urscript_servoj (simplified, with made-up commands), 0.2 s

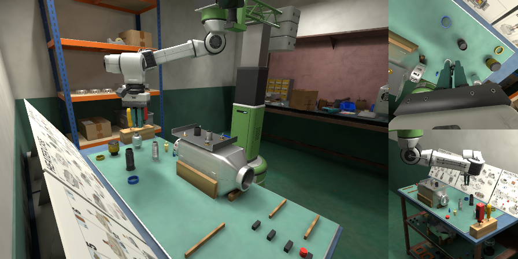R joints 40 75 -92 88 -105 87 7, 826 66 201, 0 0 -100, 67 -74 0, 12. Torso joints 507. Base. Camera 1144 732 407, -65 -70 -30, -74 68 2
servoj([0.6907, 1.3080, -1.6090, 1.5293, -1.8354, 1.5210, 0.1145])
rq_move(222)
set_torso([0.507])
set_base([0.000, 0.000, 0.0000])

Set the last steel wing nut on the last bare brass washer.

servoj([0.6392, 1.3236, -1.6092, 1.6583, -1.8240, 1.5519, 0.0162])
rq_move(234)
set_base([0.000, 0.000, 0.0002])
